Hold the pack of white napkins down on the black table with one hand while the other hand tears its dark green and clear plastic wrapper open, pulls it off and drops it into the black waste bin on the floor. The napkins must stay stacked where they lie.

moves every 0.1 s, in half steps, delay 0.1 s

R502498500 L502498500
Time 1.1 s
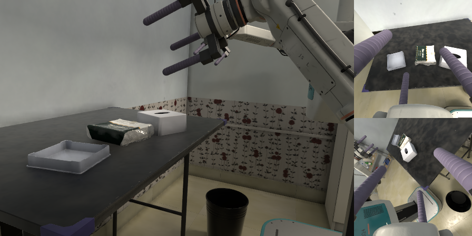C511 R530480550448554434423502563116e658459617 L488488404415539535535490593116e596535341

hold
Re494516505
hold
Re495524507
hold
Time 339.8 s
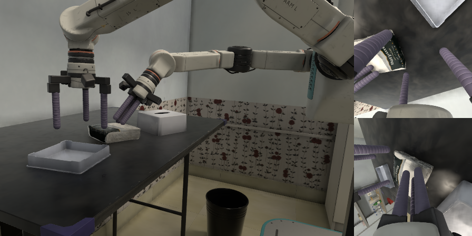C511 R454542445450574454468534589014e565485531 L437541419500600500426500432116e528442401

R504528498 L507518507
L509520509
L511518511
L513516511
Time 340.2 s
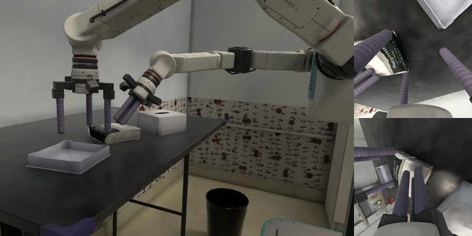C511 R454542445450573454468534588014e565485532 L439544420500600499426500432116e528442401

L516520514
L518524516e499502508
L520528518e499500510
L522532520
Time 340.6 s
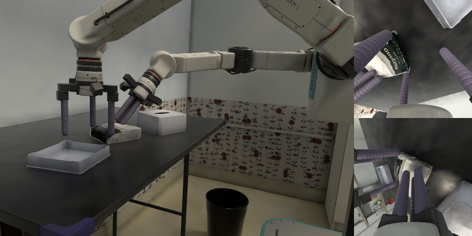C511 R454542445450573454468534589014e565485532 L441545422499600500426499433116e528441401

R501528494 L522532520
L522534522
L520534520
L518532518
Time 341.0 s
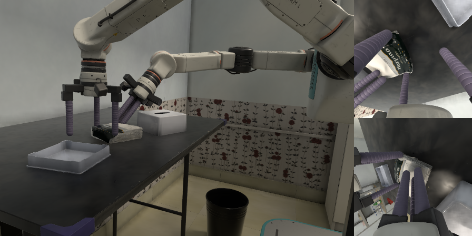C511 R454542446450573454468534589014e565485532 L443546424500600499425499433116e529440402

hold
L514532515502496500500
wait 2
R501528492
hold
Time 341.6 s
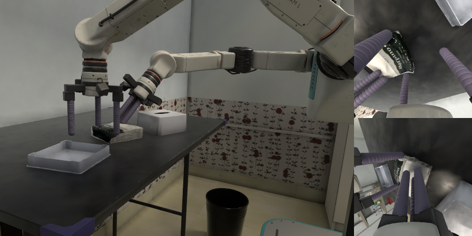C511 R454542446450574454468534589014e565486531 L444546424500600499426499433116e529440402

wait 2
L507534507
L502536502502496500496
L500532498
L500524498502498502492
L498518496
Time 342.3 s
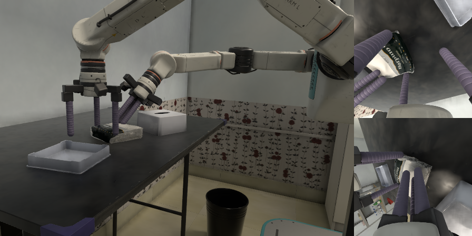C511 R454542446450573454468534589014e565486531 L443546424502600500426501433112e528441402

R501528494 L496512496
L493508495
R504526496 L493504495
L491504491
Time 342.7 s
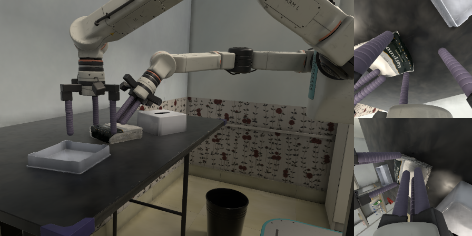C511 R454542446450573454468534588014e565486532 L442545423502600500426502433110e528441401

R504528498 L489506489
R506528499 L489506487
L487506487
L487506487
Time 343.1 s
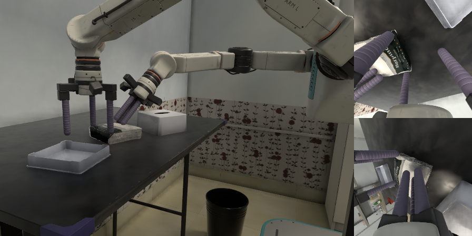C511 R454542446450573453468534588013e565485532 L440545421501600501426501433109e527443401

R506528499 L489506487
L491504489
L493504491
L495502492
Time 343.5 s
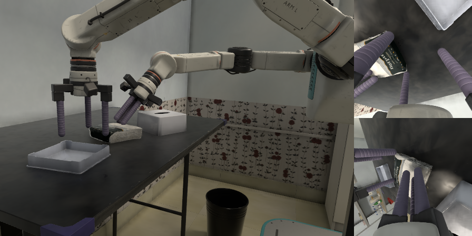C511 R454542446450573453468534588013e565485533 L438545419501600501426501433108e527444400

hold
hold
hold
hold
L496468498497512508482
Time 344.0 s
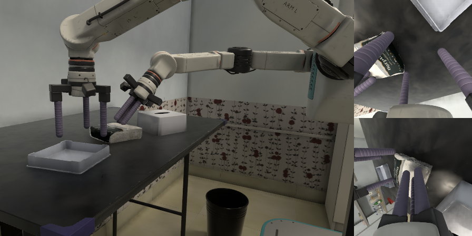C511 R454542446450573453468534588013e565485533 L437545418500600500426500432108e527444400

L491440495498524516460
L494444497498530520460
L496472498496530521460
L496486502496530519482
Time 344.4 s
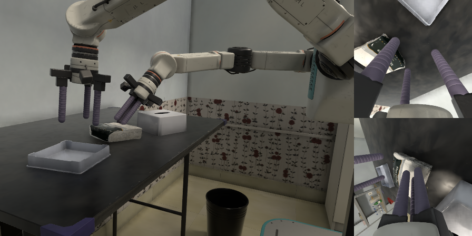C511 R454542446450573454468534588014e565485533 L436536417488599500416490447060e533435395

L498488504498530518500e522480480
L501488506498530518500e522480478
L503488508498530520500
L503490508498530520500
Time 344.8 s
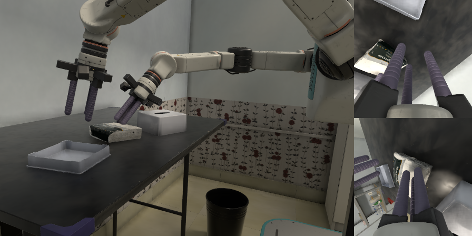C511 R454542446450573453468534588014e565485533 L436533419474596502409476468050e539431388

L503492508498528518500
L503492510498528518500
L505492510498530518500
L507492511498530520500
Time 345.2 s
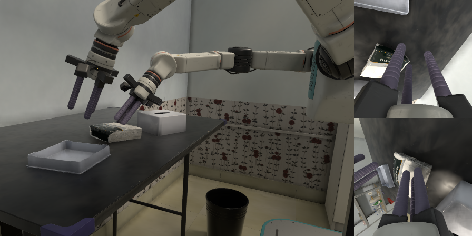C511 R454542446450573453468534588014e565485533 L436531420461592508408462489050e544429381

L507496511498530520500
L507496511496530519500
L507496513498530518500
L507496513498530520500
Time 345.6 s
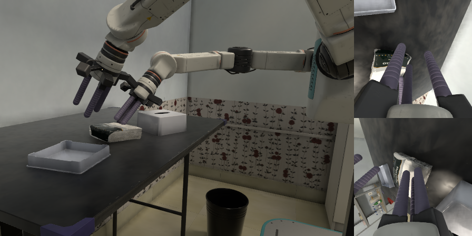C511 R454542446450573453468534588014e565485533 L438530422451586515414450508050e547429376

L507500511498530520500
L510498515498528518500
L512500517498528518500
L514502519498530520500
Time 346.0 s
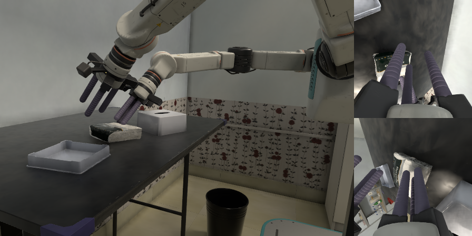C511 R454542446450573453468534588014e565485533 L440529426443578527428437530050e552432367

L514504519498530520500
L516504520498530518500
L516506520498530518500
L516506522498530520500
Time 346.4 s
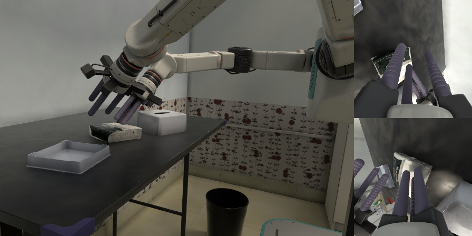C511 R454542446450573453468534588014e565485533 L443530430440570539447428545050e554439358

L520508522498530520500
L521508524498530518500
L520510522498528516500
L514514515499518510500
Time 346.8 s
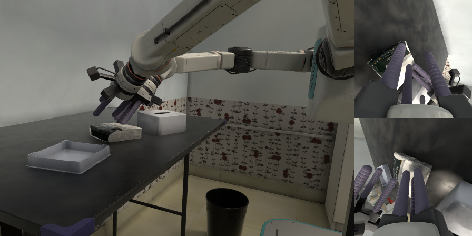C511 R454542446450573453468534588014e565485533 L447532435441562552470423557050e557454347

L505516506500506504500
L500518502
L502518500
L502518500
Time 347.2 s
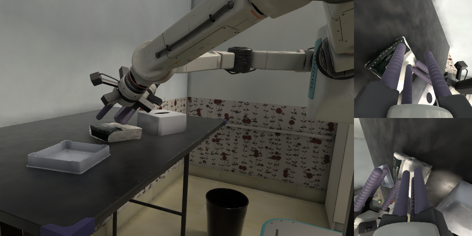C511 R454542446450573453468534588014e565485533 L448536436441560555475422558050e556458346

L500516500
hold
hold
hold
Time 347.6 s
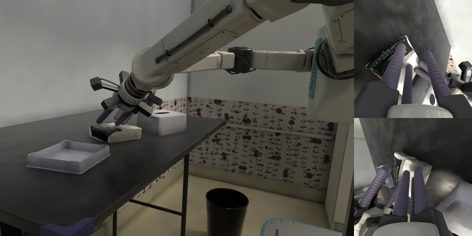C511 R454542446450573454468534588014e565485533 L448537436441559555475422558050e556458346

hold
hold
L498506496
L493506491498500500500
L489506489492498505500
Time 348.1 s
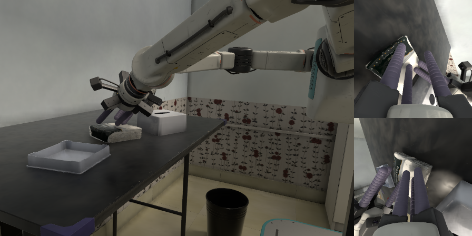C511 R454542446450573453468534588013e565485533 L448537436441560555475422558050e556460346

L491504491489500509500e485444534
L498504496489502509500e492470519
L497506494489500509500
L495504492489498509500e501512494
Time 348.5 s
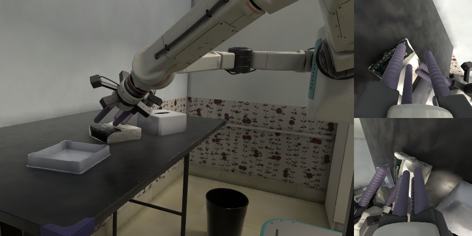C511 R454542446450573453468535588013e565486533 L447537435438559552480425563050e555454349

L493504493489498509500
L495504494489498507500
L495504494491498507500
L495504494487500511500e506558477
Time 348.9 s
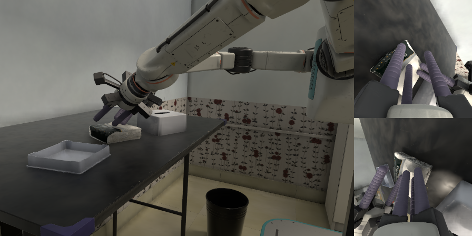C511 R454542446450573453468534588013e565486533 L447536435435559548484428567050e556459346

L495504494478500518500
L493502495474498525500
L493500495473498527500
L493502493470498525500
